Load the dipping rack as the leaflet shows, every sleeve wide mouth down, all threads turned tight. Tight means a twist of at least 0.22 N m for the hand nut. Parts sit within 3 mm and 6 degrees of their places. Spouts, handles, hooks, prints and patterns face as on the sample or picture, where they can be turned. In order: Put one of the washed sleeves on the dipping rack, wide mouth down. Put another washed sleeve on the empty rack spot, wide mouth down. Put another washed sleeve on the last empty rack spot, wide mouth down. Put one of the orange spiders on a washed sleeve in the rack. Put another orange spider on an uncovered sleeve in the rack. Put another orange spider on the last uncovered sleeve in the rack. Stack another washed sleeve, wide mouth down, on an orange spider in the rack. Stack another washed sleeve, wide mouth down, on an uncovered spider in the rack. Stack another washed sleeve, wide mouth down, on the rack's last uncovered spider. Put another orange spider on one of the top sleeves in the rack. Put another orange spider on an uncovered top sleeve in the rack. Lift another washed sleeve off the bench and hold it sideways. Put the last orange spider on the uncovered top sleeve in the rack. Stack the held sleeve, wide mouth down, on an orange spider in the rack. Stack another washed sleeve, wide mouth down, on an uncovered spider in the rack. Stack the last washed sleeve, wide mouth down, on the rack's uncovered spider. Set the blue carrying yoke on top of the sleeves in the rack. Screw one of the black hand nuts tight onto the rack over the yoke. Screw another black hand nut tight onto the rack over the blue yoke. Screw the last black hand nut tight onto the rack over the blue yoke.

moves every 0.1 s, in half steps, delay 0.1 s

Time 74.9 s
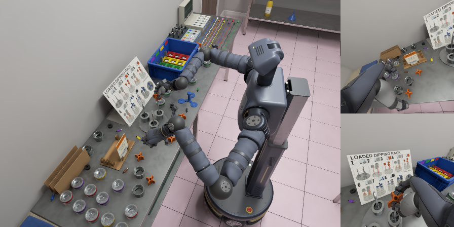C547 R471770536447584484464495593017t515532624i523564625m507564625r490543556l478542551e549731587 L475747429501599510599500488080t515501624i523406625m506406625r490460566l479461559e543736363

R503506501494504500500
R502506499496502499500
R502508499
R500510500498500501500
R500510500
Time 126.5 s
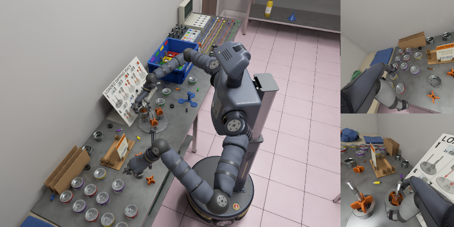C547 R446801531517588456407500464060t516507625i524582625m506583625r490543556l478541551e525747608 L455762401500600508598499519080t515501625i524406625m506406626r490460566l479461559e536743352

Rt500497500i500504500m500504500 L472588565496492499500
Rt500493500i500509500m500509500r500498503l500500503 L475588566496492499500
R501494502t499495500m500507500r500499503l500499503 L478586568496492499500
R498474507t499498500r500498507l501498506 L479586565496492499500
R496452512502502499500r500500504e503474509 L479588565496490499500
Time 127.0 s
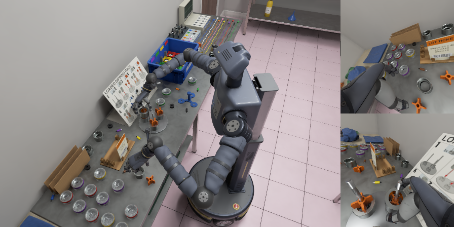C547 R446799532517588456407500464075t515501625i524591625m506591625r490541560l478540555e525746608 L448786419501600504596498527080t515501625i524406625m506406626r490460566l479461559e524756364

R497430520509510501500r500500504l500500503 L483590559496486499500
R501416532516518503500r500500502l500500502 L486590550494484500500
R507416542523522505500r500500502 L492576531496488501500e488532536
R511428549525524504500 L498556513498494501500
R515438552525526504500r500499501l500500501 L501528504
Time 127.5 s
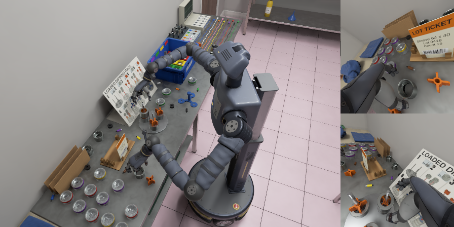C547 R447780542509594468402502480075t515501625i524591625m506591625r490541565l478539559e529735613 L445807430501600500593499537080t515501625i524406625m506406626r490460566l479461559e518766375

R515444554525526504500r500499501
R513446553525524504500 L500500500
R509448548522522503500
R507454536518518502500
R504464522513512502500
